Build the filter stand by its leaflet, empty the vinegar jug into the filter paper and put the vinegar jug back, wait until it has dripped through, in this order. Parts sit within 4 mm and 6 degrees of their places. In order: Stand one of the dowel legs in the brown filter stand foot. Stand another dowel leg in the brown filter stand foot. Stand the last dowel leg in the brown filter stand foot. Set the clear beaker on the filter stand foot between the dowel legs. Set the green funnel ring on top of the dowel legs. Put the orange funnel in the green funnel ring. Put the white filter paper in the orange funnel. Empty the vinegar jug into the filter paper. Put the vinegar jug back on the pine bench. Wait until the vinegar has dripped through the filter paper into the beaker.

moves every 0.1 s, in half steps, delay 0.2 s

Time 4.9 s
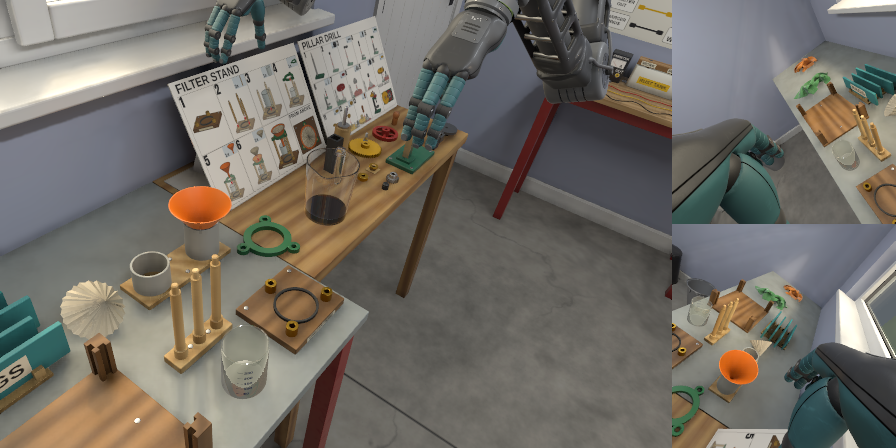C539 R463589487499600500444500417096t515488623i521606624m504606625r487607622e485582588 L538570396500600499555500584096t515512623i521394624m504394625r487393622e616569459

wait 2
Li501500500r500511501
Li502500500m501500500r500542494
Li502500500m502500500r502563467
Lr503549448
Lr502521457
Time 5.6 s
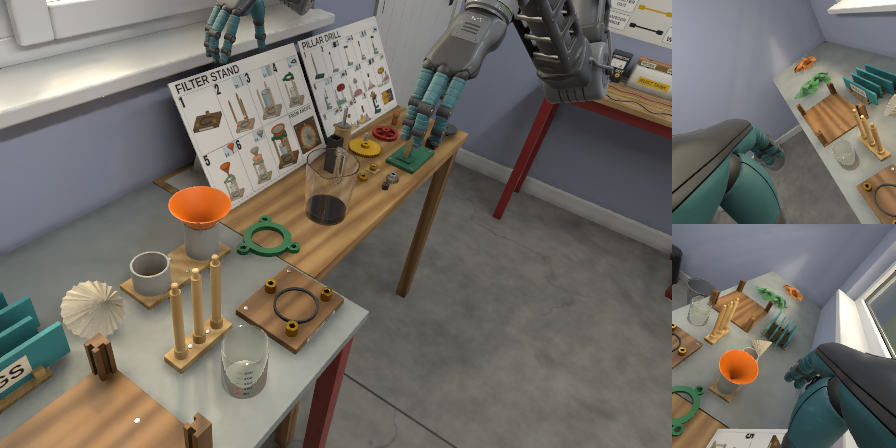C539 R463589487499600500444500417096t515488623i521606624m504606625r487607622e485582588 L538570396500600499555500584096t515512623i523395624m505394625r487425619e616569459

Lr501502478
Lr500499492
hold
B504500497
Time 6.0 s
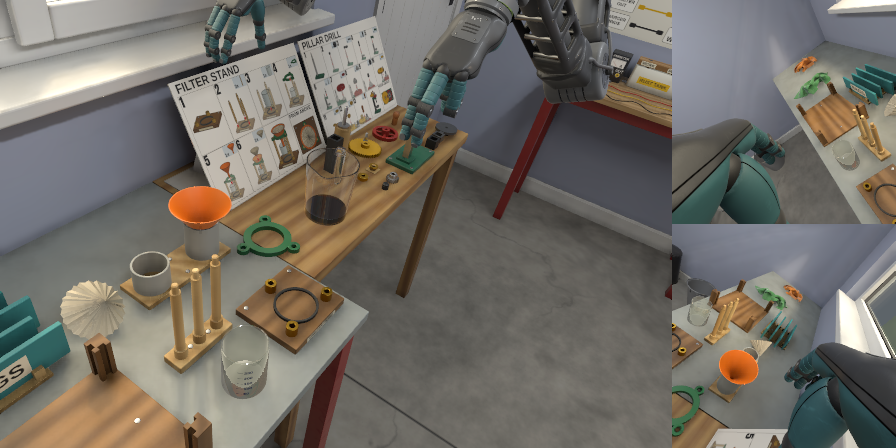C539 R463589487499600500444500417096t515488623i521606624m504606625r487607622e485582588 L538570396500600499555500584096t515512623i523394624m506394625r490460568e616569459

B513500489
B526500478
B539500467
B550501457
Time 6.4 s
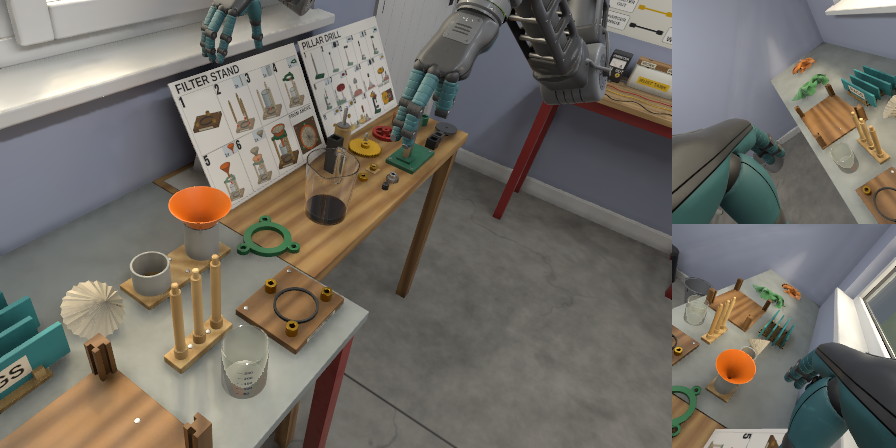C539 R460589487499600500443500418096t515488623i521606624m504606625r487607622e484582587 L533570394500600499556500583096t515512623i523394624m506394625r490460566e614569457

B558502450
B563505447
B565508445
B563510446
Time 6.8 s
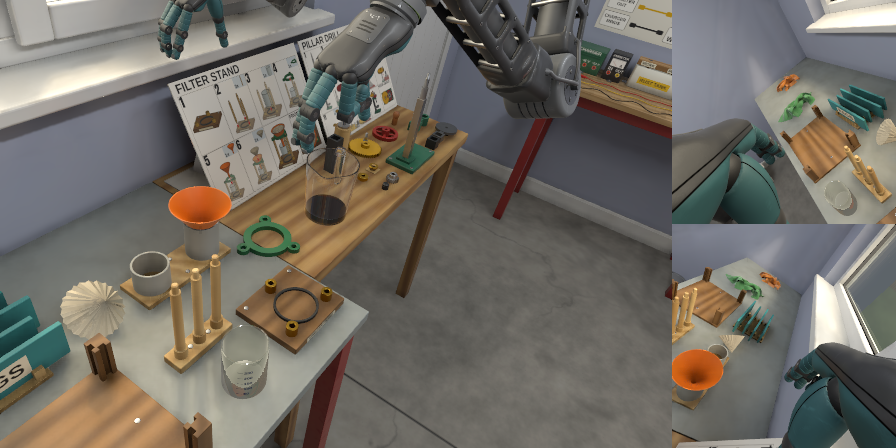C539 R440589483499600500432500426096t515488623i521606624m504606625r487607622e478582581 L501570382500600499567500575096t515512623i523394624m506394625r490460566e591569436

B558511449
B551512455
B541512463
B529509473
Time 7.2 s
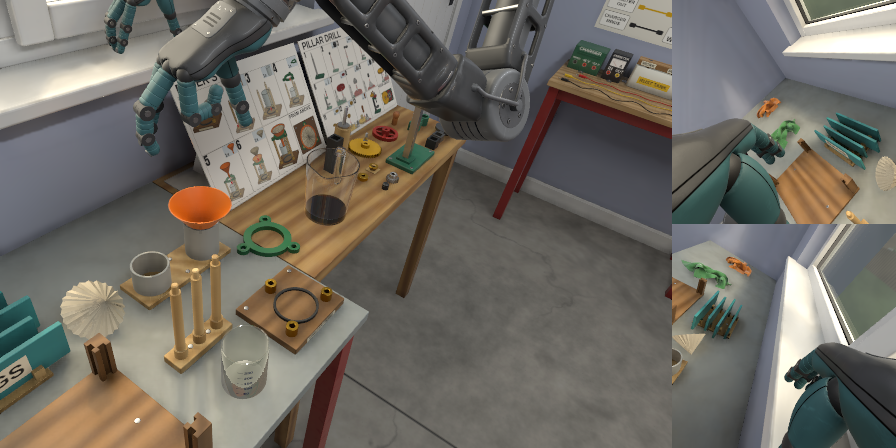C539 R419589480499600500422500438096t515488623i521606624m504606625r487607622e470582571 L463570370500600499577500563096t515512623i523394624m506394625r490460566e560569410

B517505484
hold
hold
hold
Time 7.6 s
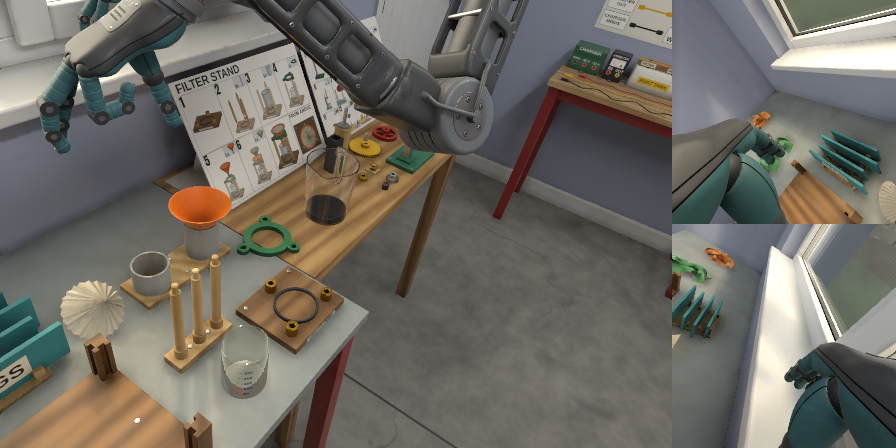C539 R410589479499600500418500443096t515488623i521606624m504606625r487607622e467582565 L447570367500600499582500558096t515512623i523394624m506394625r490460566e543569397

hold
hold
hold
L504508502500504500500t500491501i500512501m500509500
L508518507500510500500t500488501i500515501m500512500
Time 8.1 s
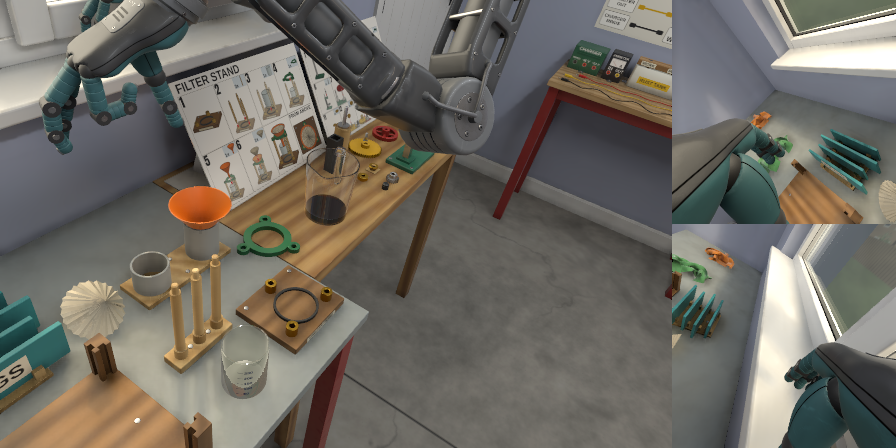C539 R411589479499600500418500443096t515488623i521606624m504606625r487607622e468582565 L447570367500600499582500558096t515512623i523394624m506394625r490460566e543569397

L514534512500520500500t500486501i500513500m500512500
L518546517500530500500t500488500i501511500m500512500
L524558520500534500500t500488500i501512500m500512500
L525562521500536500500t500488500i500512500m500512500
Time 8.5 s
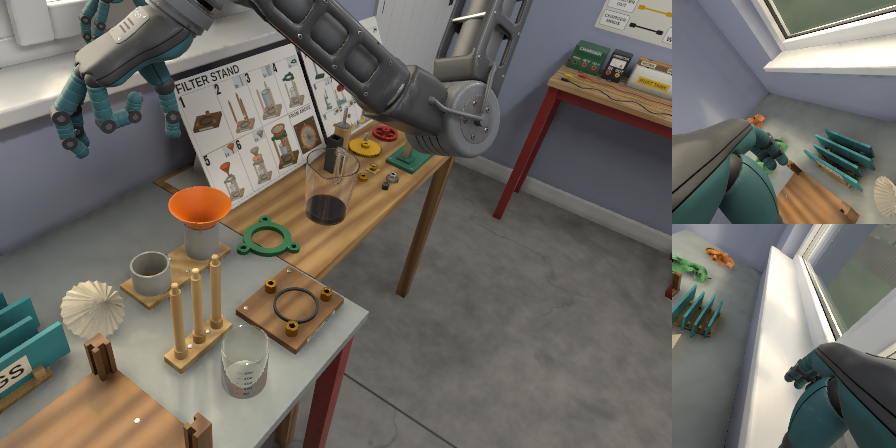C539 R410589479499600500418500443096t515488623i521606624m504606625r487607622e468582565 L449574368500600499586500552078t515500624i523409625m506405625r490460566e546570398

L525564521502538501500t500489500i500512500m500512500
L525562521503538499500t500490500i500505500m500511500
L525564521501538498500t500492500i500504500m500505500
L524564522500538500500t500497500m500504500
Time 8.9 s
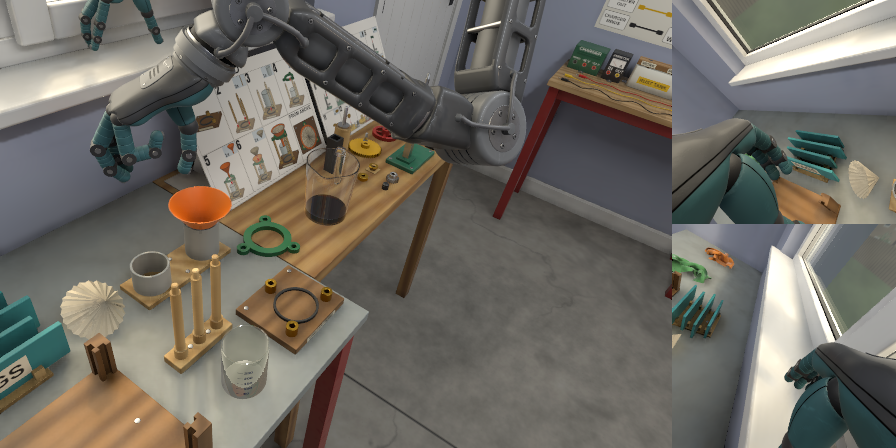C539 R410589479500600500418500443096t515488623i521606624m504606625r487607622e467582565 L454587373500600500596500527048t515485624i524424625m506421625r490460566e557573399

L526564523500538500500t500501500m500501500
L526562523502538501500t501493499i499505499m500505499r500500499
L525562521502538501500t500499500i500501500m501500500r500501500
L525564521500538500500i500499500m501500500
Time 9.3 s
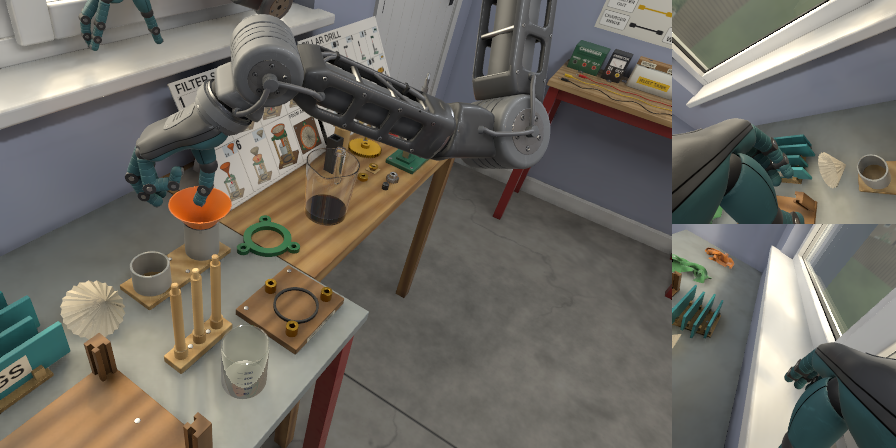C539 R411589479500600500418500443096t515488623i521606624m504606625r487607622e467582565 L459600377501600500600499500036t515479625i524428625m506428625r490460566e566574400

L525564521500538500500r500500501
L524562522501536498500t500501500
L524560520501534498500
L520558518500532500500
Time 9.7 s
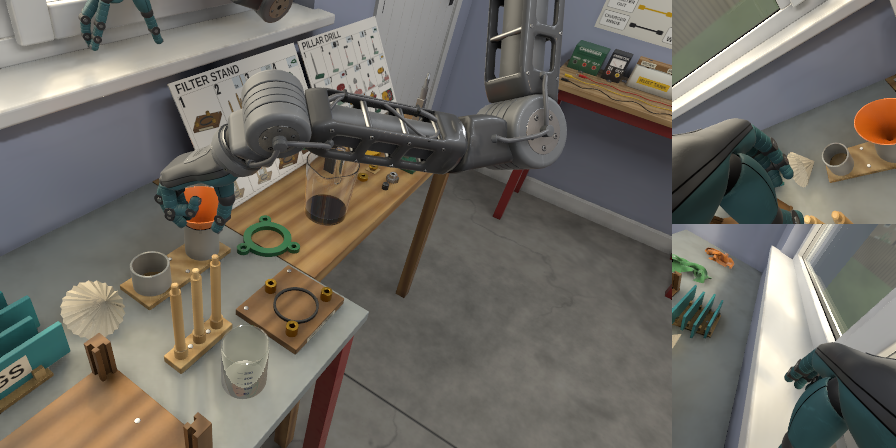C539 R411589479499600500418500443096t515488623i521606624m504606625r487607622e467582565 L465614382501600500596499472034t515478624i524429625m507429625r490460566e571573400

L512548511500520500500
L504536505
L500520500
hold
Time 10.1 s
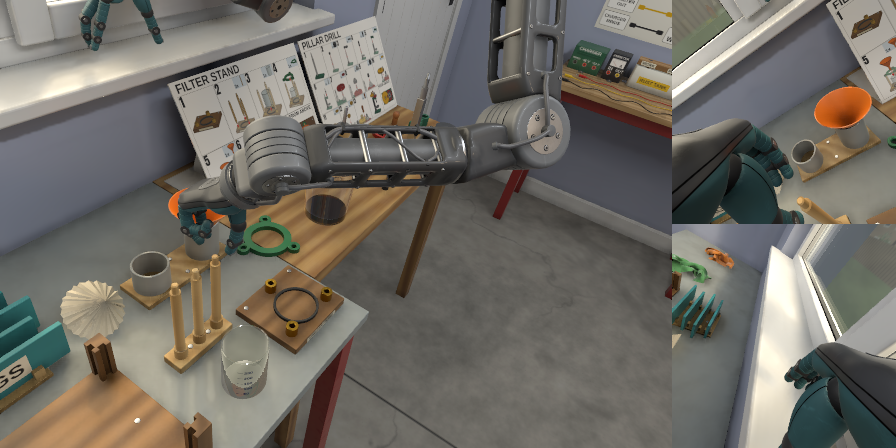C539 R411589479499600500418500443096t515488623i521606624m504606625r487607622e467582565 L469626385501600500588499452034t515478624i524429625m507429625r490460566e572573400

hold
hold
L499510502499500502500
L496522503t500495500i500504500m500505500
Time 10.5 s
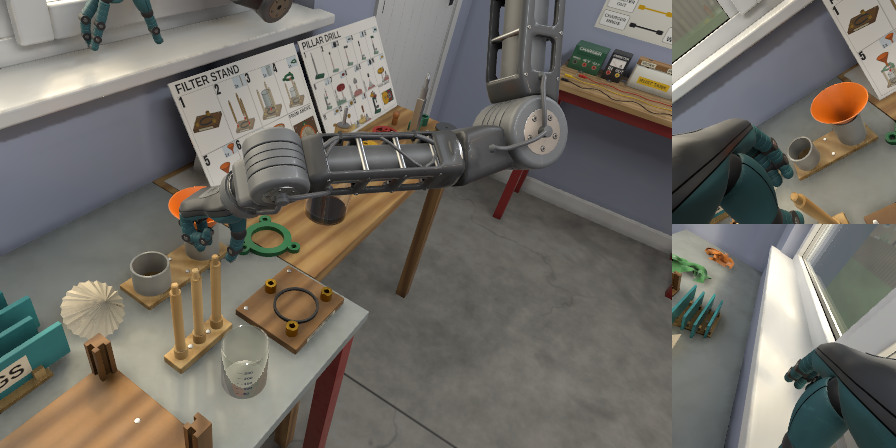C539 R410589479499600500418500443096t515488623i521606624m504606625r487607622e467582565 L469628385502600500588499452034t515478624i524429625m507429625r490460566e572574401

L498538504497500501500
L497544501t500495500i500505500m500505500
L500540500t500499500i500501500m500501500
L500528500t500495498i500502499m499503499r500500498
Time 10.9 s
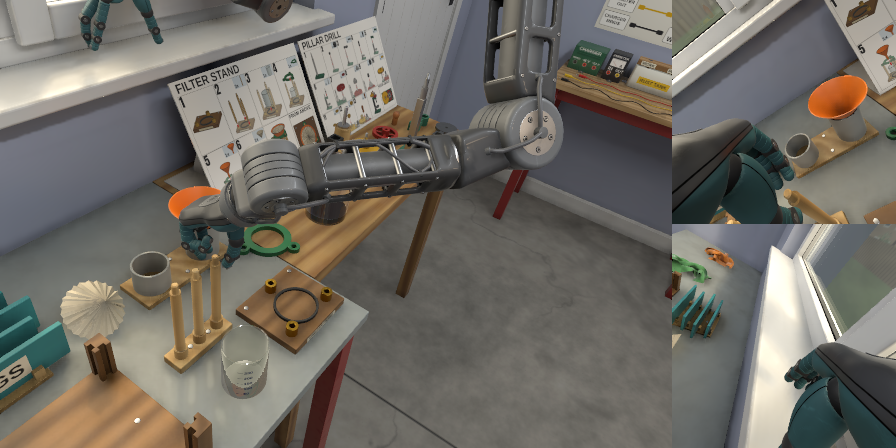C539 R410589479499600500418500443096t515488623i521606624m504606625r487607622e468582565 L469634386501600498588499452026t515474624i524432625m507433625r490460566e571575402

L500516500t500499500i500501500m500501500r500500499
Lt500495499i500503500m500503499r500500499
Lt500493499i500504500m500504499r500500497
Lt500498500i500503500m500504500r500500501
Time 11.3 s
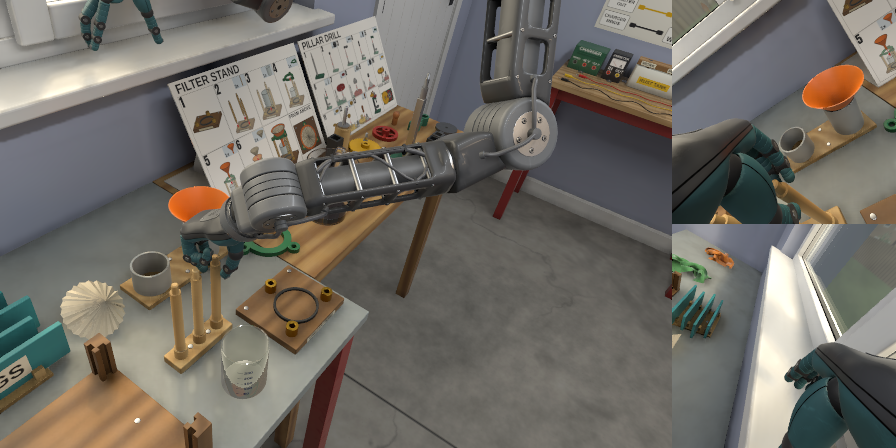C539 R410589479499600500418500443096t515488623i521606624m504606625r487607622e467582565 L469639386501600498588499452021t515471624i524434625m506436625r490460565e570576403

Lt499500501i500504500m500503501
Lt499500501m500503501
Lt500498501i500504501m500504501
Lt500496500i500504500m500505500
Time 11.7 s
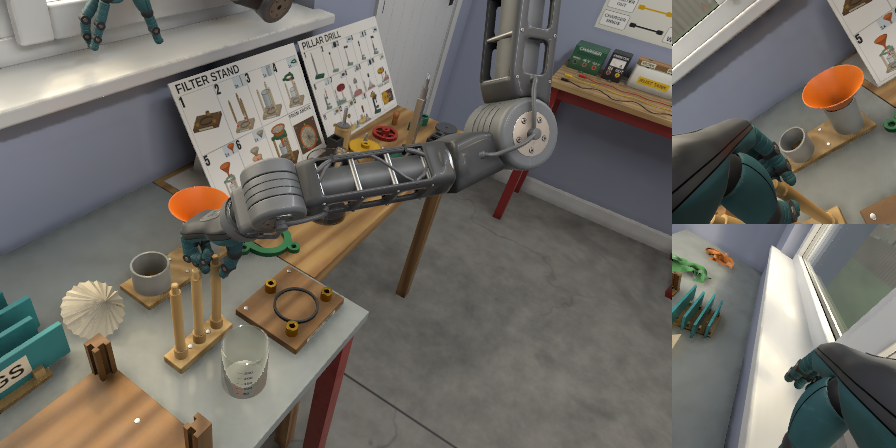C539 R410589479499600500418500443096t515488623i521606624m504606625r487607622e468582565 L469639386501600498588499452013t515467624i524439625m506440625r490460566e570576404

Lt500501500i500506500m500501500
Lt500495499i500502499m500502499
Lt501490497i499502498m500503498r500500497
Lt501490497
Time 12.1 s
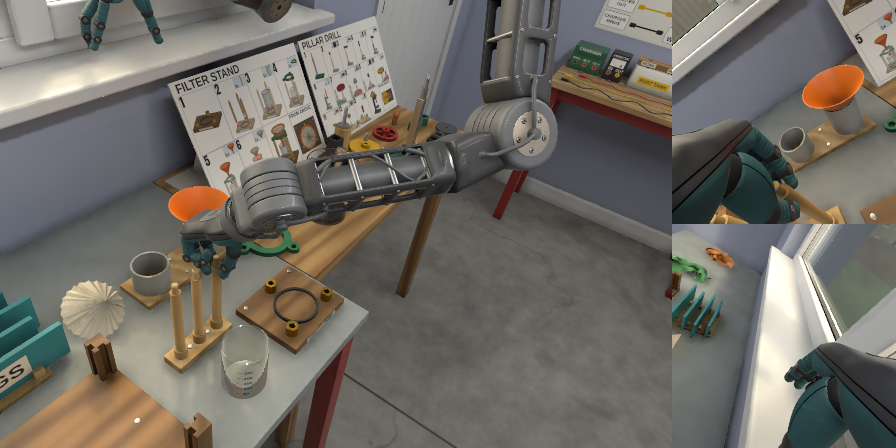C539 R410589479499600500418500443096t515488623i521606624m504606625r487607622e468582565 L469639386501600498588499452010t515468625i524443626m506443626r490460566e570576404

Li499504499m500504498r500500497
Lt501493498r500500497
Lm499505498
Lt501492498r500500497
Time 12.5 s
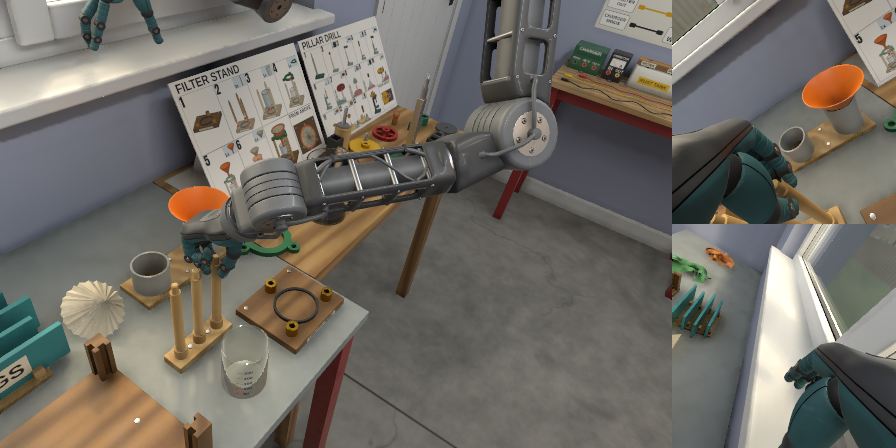C539 R410589479499600500418500443096t515488623i521606624m504606625r487607622e468582565 L469639386501600498588498452009t515465624i524441625m507442625r490460563e570576404

L500498500
L500488500r500499498
L500474500
L505454503
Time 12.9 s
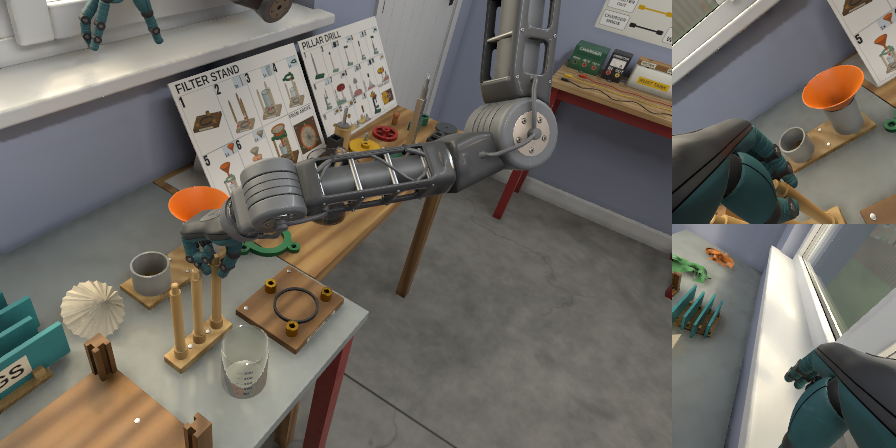C539 R410589479499600500418500443096t515488623i521606624m504606625r487607622e468582565 L469639386501600498588499452008t515466624i524442626m506443625r490460559e570576404

L518442510500498500500r500499499e530494498
L548456521500492500500
L575480534502486501500
L592498541502484501500i499505498r500499499
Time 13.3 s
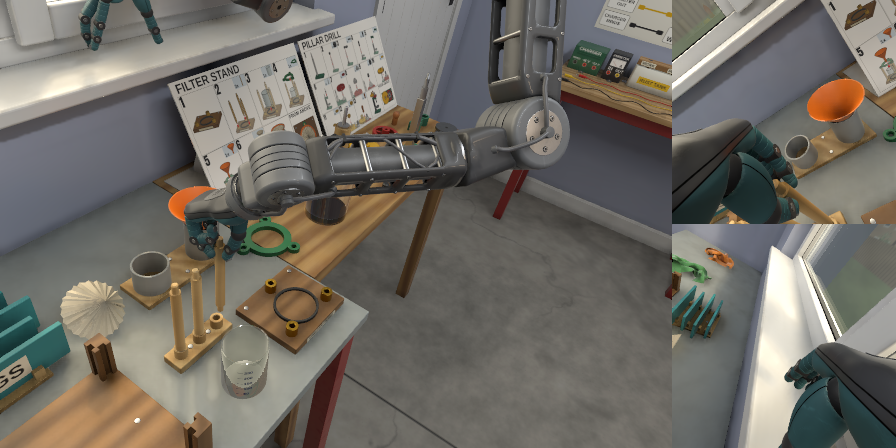C539 R410589479499600500418500443096t515488623i521606624m504606625r487607622e468582565 L471629387500600498588499453008t515466624i524441626m506443625r490458558e573575402

L592502541501484503500t501490497i499506498
L591504542499484502500t501489497m500505498r500499499
L592504541500482500500r500500499e598470551
L592504541500482500500e592466557
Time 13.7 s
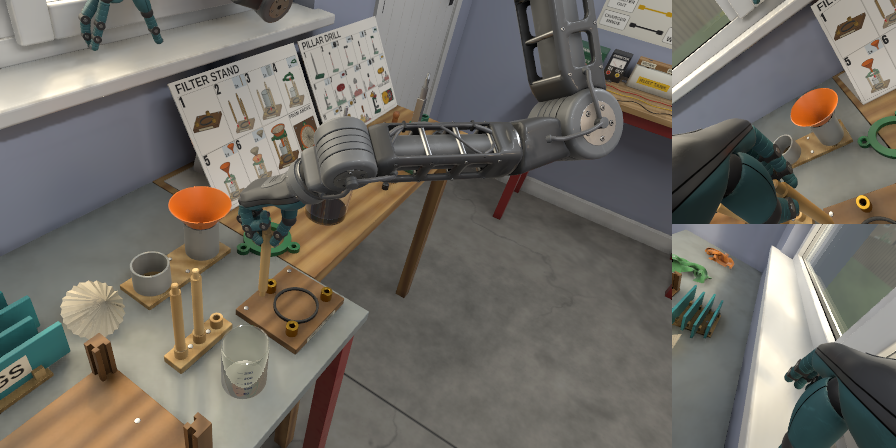C539 R410589479500600500418500443096t515488623i521606624m504606625r487607622e468582565 L490628395499600499593500464008t515465624i524442625m506443625r490457557e594571408

L592506541502484501500e587460561
L585506537502486501500t500493498i499505498m500503499
L571510532500488500500
L543518521500492500500r500500501
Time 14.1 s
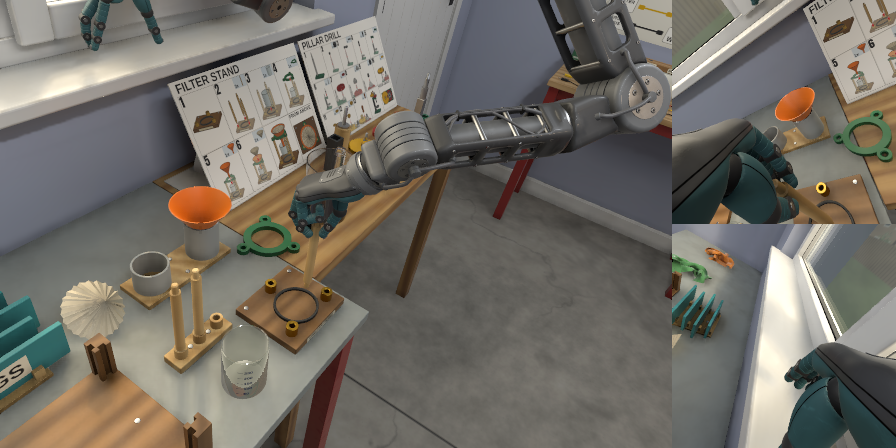C539 R411589479500600500418500443096t515488623i521606624m504606625r487607622e467582565 L509629404498600499597501475008t515465624i524442626m506443625r490457556e614564419

L516522509
L502516501
hold
hold
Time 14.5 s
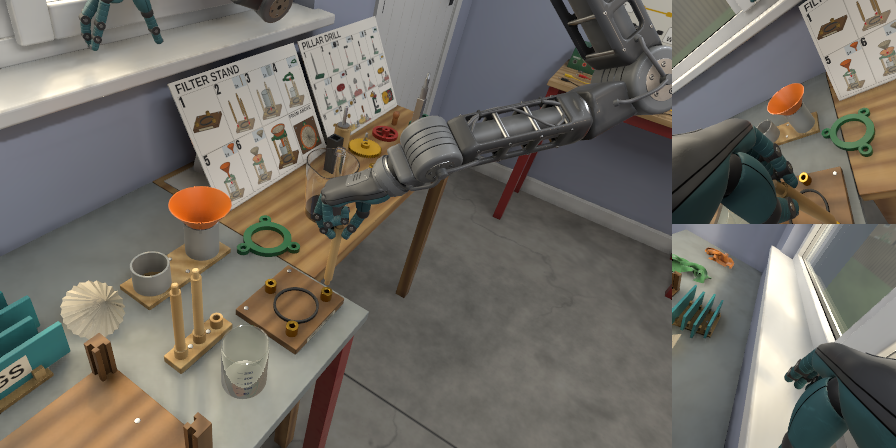C539 R410589479499600500418500443096t515488623i521606624m504606625r487607622e467582565 L517632407498600499598502480008t515465624i524442625m506443626r490457557e622559427

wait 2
L500502496
L502506492
L501508489
L501510494
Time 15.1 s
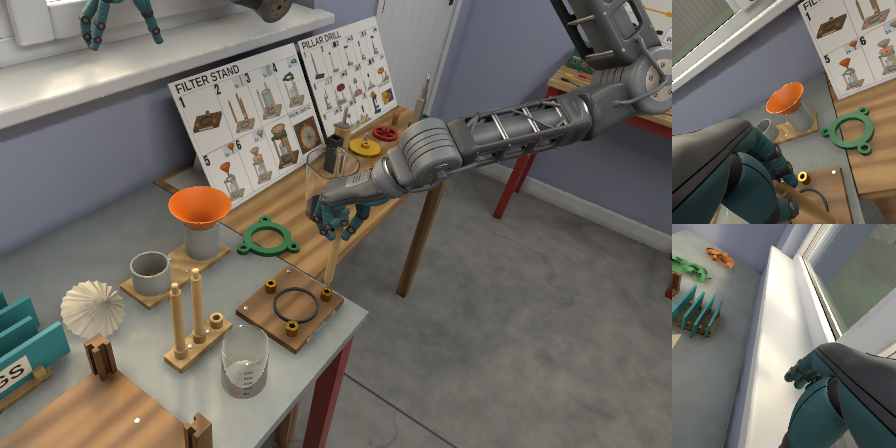C539 R410589479499600500418500443096t515488623i521606624m504606625r487607622e467582565 L517633407498600499598501480008t515465624i524442625m506443626r490457557e622559427

L500510496
L501510498
L500510500
L499510502498500499500
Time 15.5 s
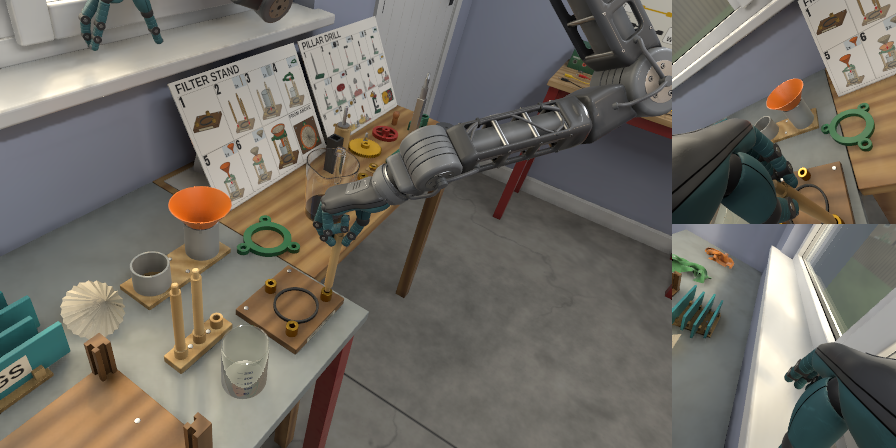C539 R410589479499600500418500443096t515488623i521606624m504606625r487607622e467582565 L517635406498600499598501480008t515465624i524442625m506443626r490457557e622559426

L498510504496500498500
L500510504496500500500
L500510504496500500500
L500508504
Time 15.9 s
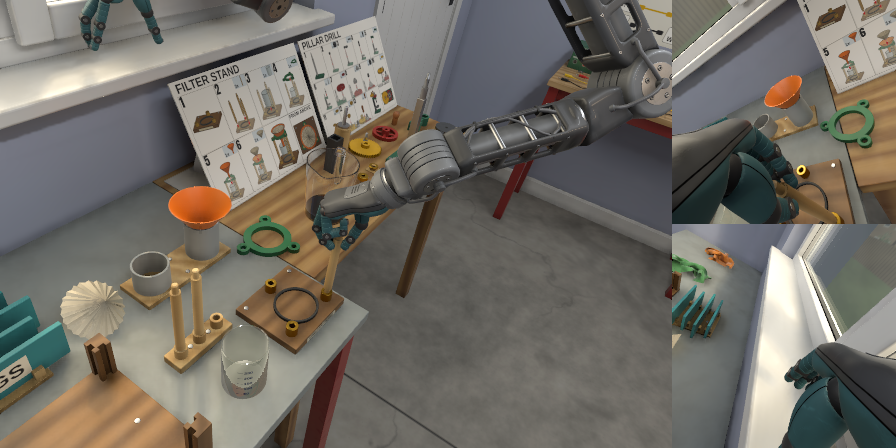C539 R410589479499600500418500443096t515488623i521606624m504606625r487607622e467582565 L517637406499600498598501480008t515465624i524442625m506443626r490457557e621560426

L498506504496500498500
L500506504
L498504504
hold
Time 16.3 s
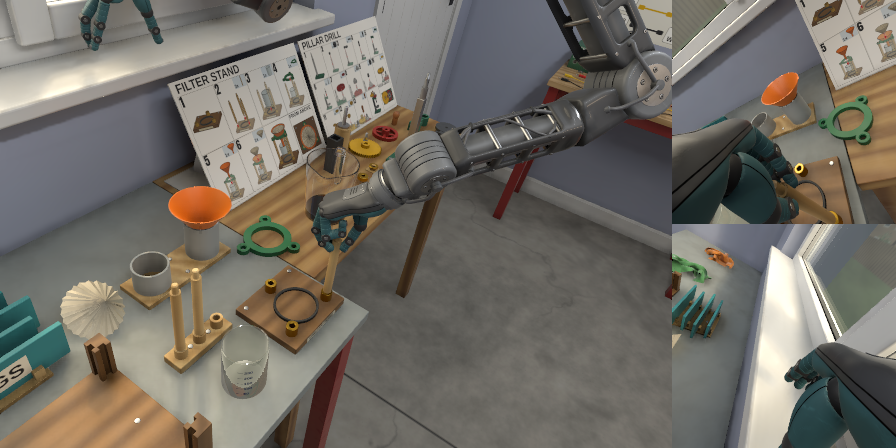C539 R410589479499600500418500443096t515488623i521606624m504606625r487607622e467582565 L517638407499600495598500480008t515465624i524442625m506443626r490457557e620561428

L500502500
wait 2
Lt501496499i499503499m500502499
Lt500499500i500501500m500501500
Lt500502500i500498500m500498500
Lt500504500i500496500m500496500
Lt500506500i500493500m500491500r500501502
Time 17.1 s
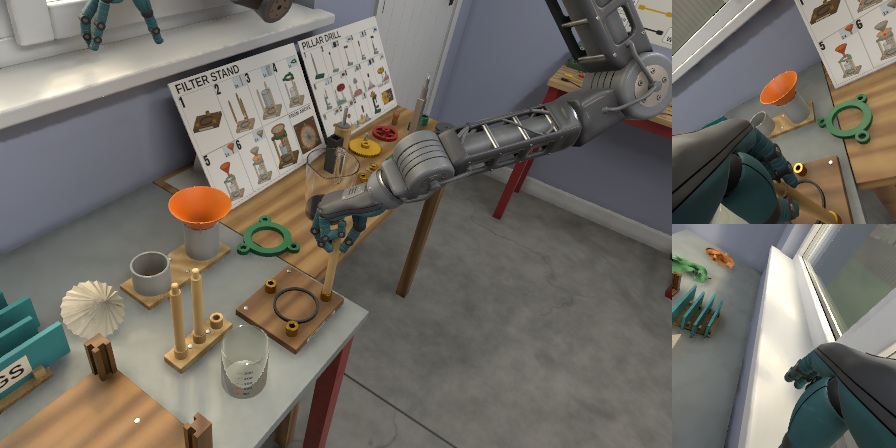C539 R410589479499600500418500443096t515488623i521606624m504606625r487607622e467582565 L517639407500600495598499480009t515467625i524442625m506443626r490457557e620561428

L500500500t500504500r500501505
Lm500496500r500502506
Li499499500r500501505
L500494500t501506500i499494500m500495500r500501504
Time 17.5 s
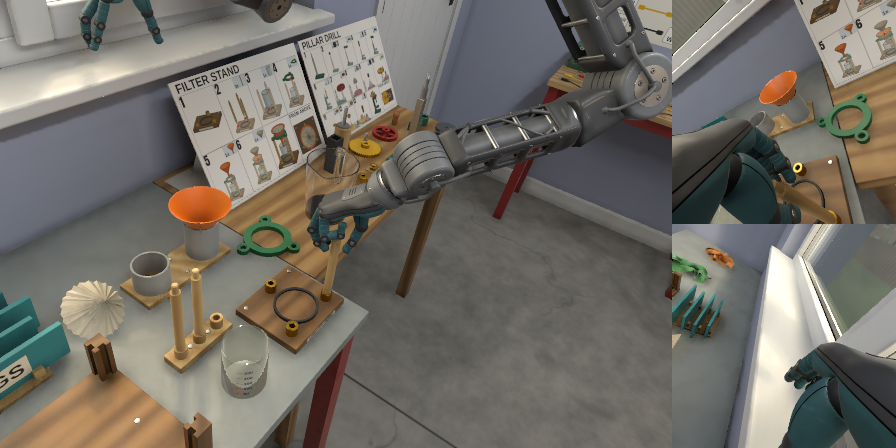C539 R410589479499600500418500443096t515488623i521606624m504606625r487607622e467582565 L517639407500600495598499480022t514472625i524435625m506434626r490458561e620561428

L500482500
L500464500
L500442500e512486502
L487430495500502500500
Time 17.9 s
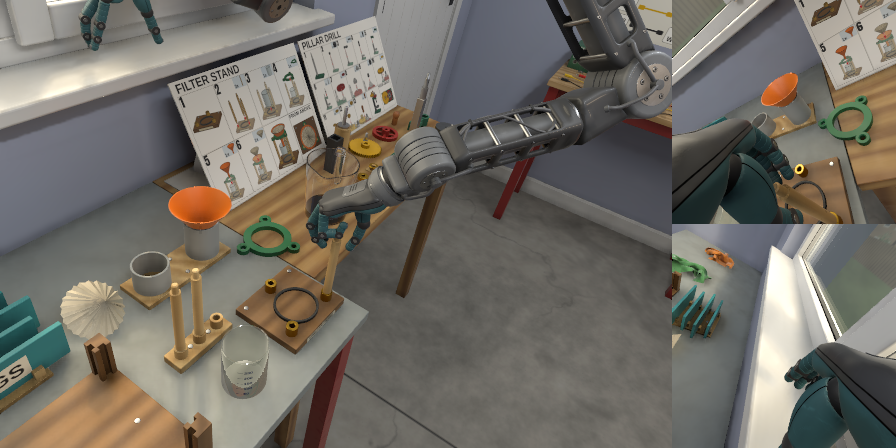C539 R410589479499600500418500443096t515488623i521606624m504606625r487607622e467582565 L517637407500600495598499480032t515477625i524429625m506430626r490460566e621561428

L464434483500508500500
L438452467500516500500
L420476454501520498500
L411496450503522499500e409538421
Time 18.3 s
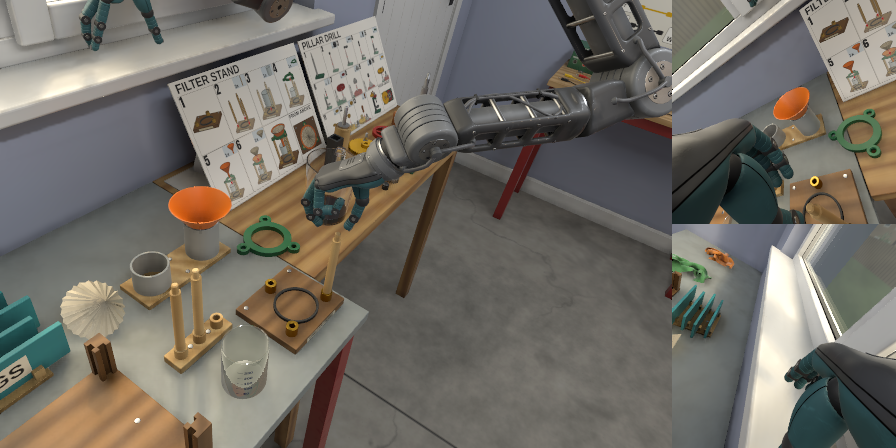C539 R411589479499600500418500443096t515488623i521606624m504606625r487607622e468582565 L512623405499600494597499476034t515478625i524429625m506429626r490460566e621559425

L408502448503522499500e399538434
L407502449503522499500e395534443
L405500448503522499500
L405500448502522501500
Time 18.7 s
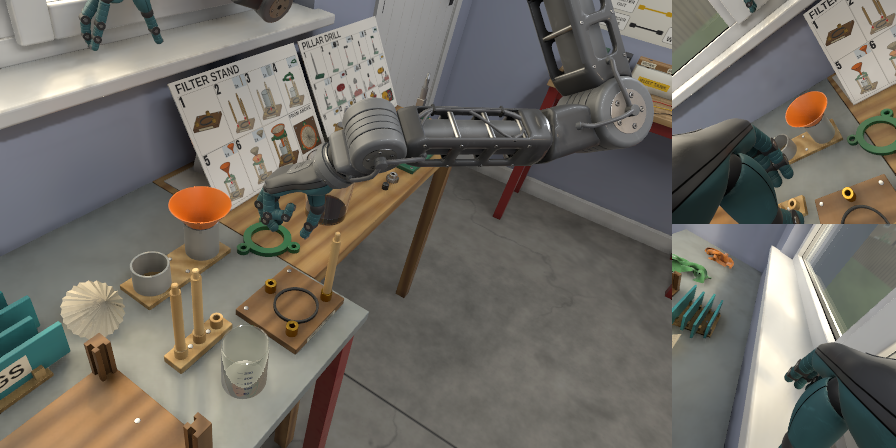C539 R411589479499600500418500443096t515488623i521606624m504606625r487607622e468582565 L493622394500600496592498461034t515478625i524429625m506429626r490460566e603567409

L407500449500522500500
L410502451500522500500
L416504454503520499500
L437512466503514499500
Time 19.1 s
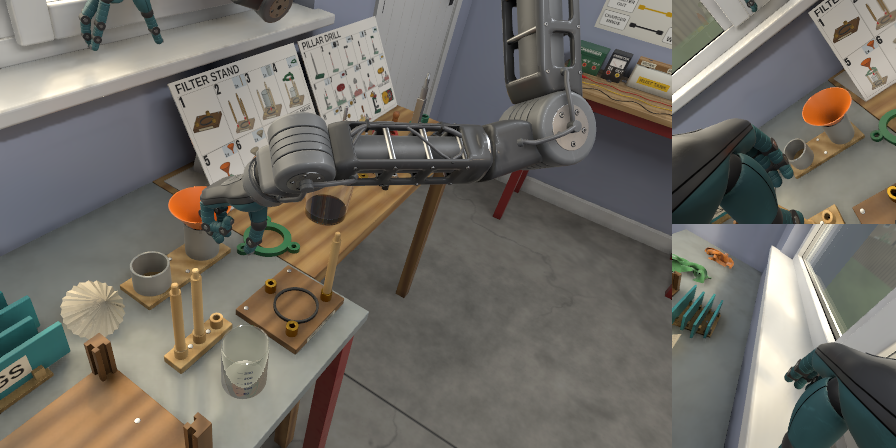C539 R411589479499600500418500443096t515488623i521606624m504606625r487607622e468582565 L474623384500600497585498447034t515478625i524429625m506429626r490460566e579571399

L468520483500508500500
L494524494
hold
hold
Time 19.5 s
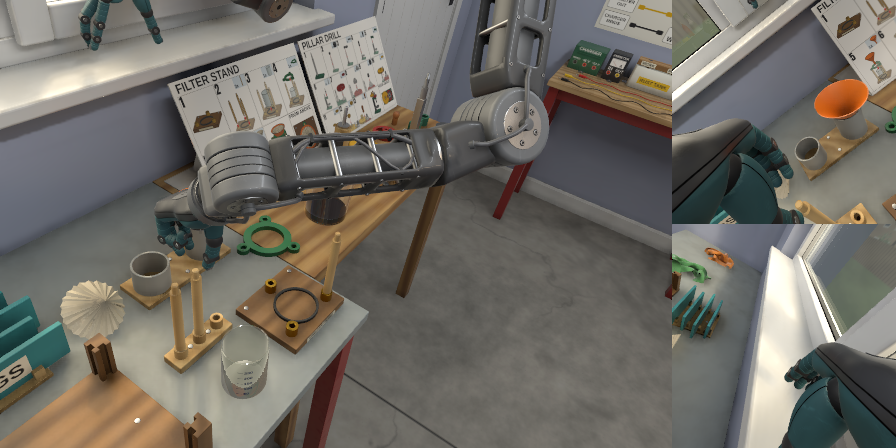C539 R410589479499600500418500443096t515488623i521606624m504606625r487607622e468582565 L463626378501600499579498439034t515478625i524429625m506429626r490460566e561570395

hold
L500500500
L500506500
L501518498
L501532498500498500500t500494500i500505500m500506500
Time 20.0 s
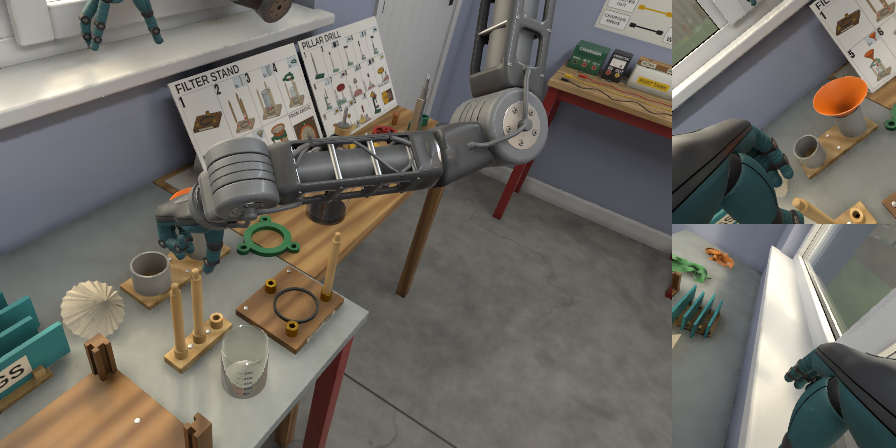C539 R410589479499600500418500443096t515488623i521606624m504606625r487607622e468582565 L463627378501600498579498439034t515478625i524429625m506429626r490460566e561571396

L499546497
L498548499i500505500
L498540499t500496499i500502500m500502499
L501526498t500499500i500502500
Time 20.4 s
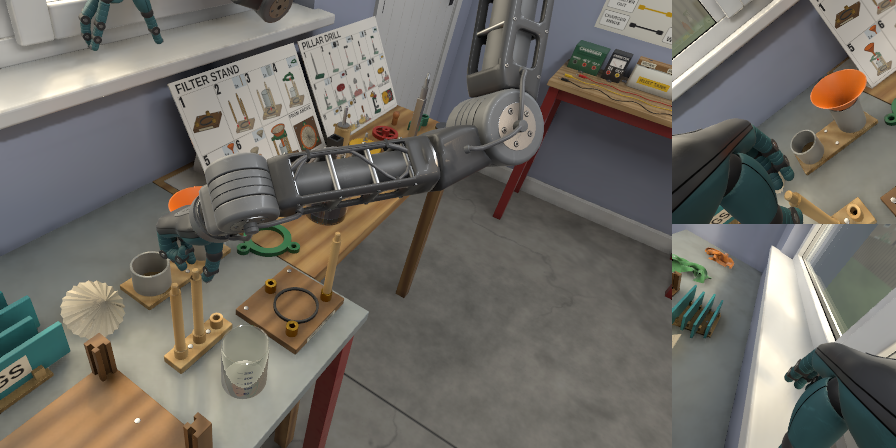C539 R411589479499600500418500443096t515488623i521606624m504606625r487607622e468582565 L463633377501600498580498440025t515473625i524432625m506434626r490460566e560572397

L500512500
L500504500
hold
L500500500t500495500i500505500m500504501
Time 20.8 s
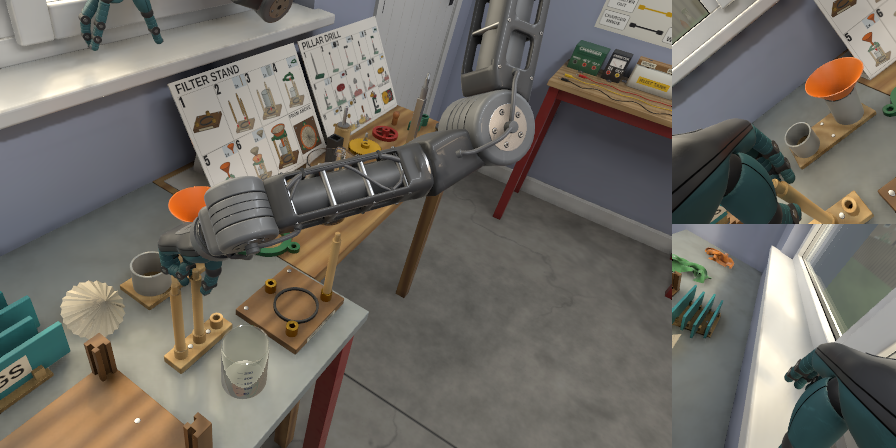C539 R411589479499600500418500443096t515488623i521606624m504606625r487607622e467582565 L463639377501600498580498440021t515471624i524435625m506436625r490460566e558572398

hold
Lt500495500i500505500m500505500
Lt500495500i500506500m500506500
Lt500499500i500502500m500506500
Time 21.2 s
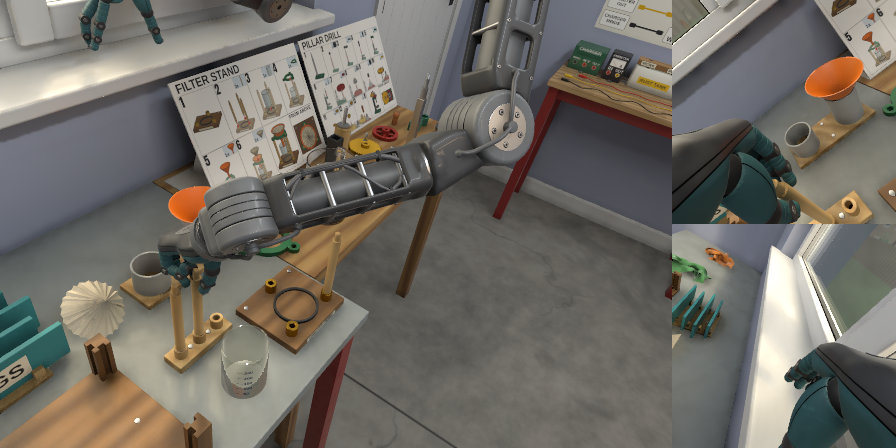C539 R410589479499600500418500443096t515488623i521606624m504606625r487607622e468582565 L463639377501600498580498440013t515467625i524440626m506439626r490460566e558572398

Lt500498499i500502499m500501499
Lt500492497i499503498m500501498r500500499
Lt501490497m500502498r500500497
Li499504499
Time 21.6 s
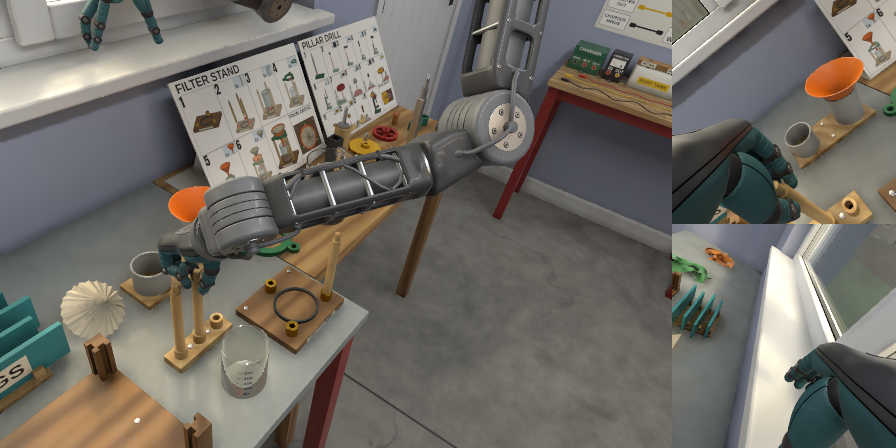C539 R410589479499600500418500443096t515488623i521606624m504606625r487607622e468582565 L463639377501600498580498440010t515467625i524442626m506442626r490460566e558572398

Lr500500497
Lr500500497
Lm500504498
Lr500499497
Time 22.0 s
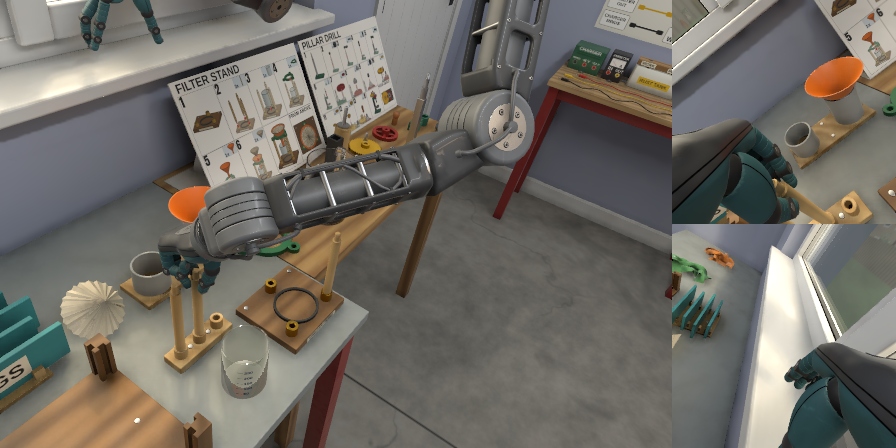C539 R410589479499600500418500443096t515488623i521606624m504606625r487607622e468582565 L463639377501600498580498440009t515465624i524441626m506442625r490460562e558573398

L500494500i499505498
L500484500t501491498r500499497
L504468502
L507448508498498499500r500499498
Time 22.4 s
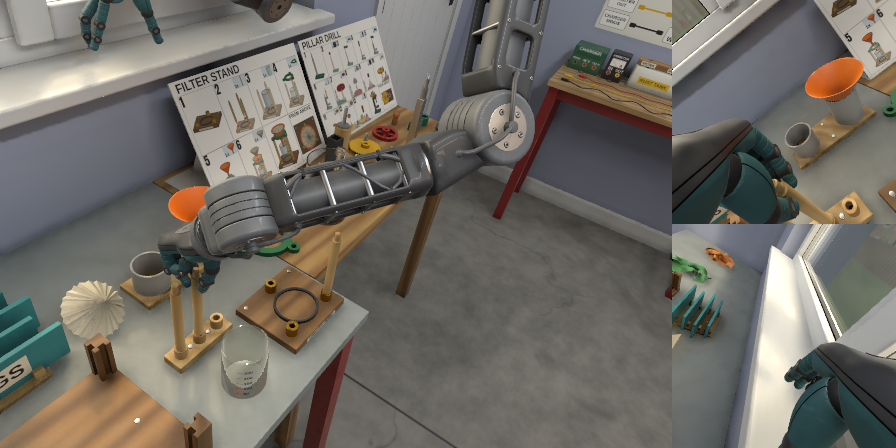C539 R410589479499600500418500443096t515488623i521606624m504606625r487607622e468582565 L463638377501600498580498440009t515465624i524442625m506442625r490459559e558572398

L519446524500494500500t501491497
L540466547500486500500r500499499
L559490568502482501500t501490497i499506499e592512532
L565502576501480503500i499506498m499504498e596510541
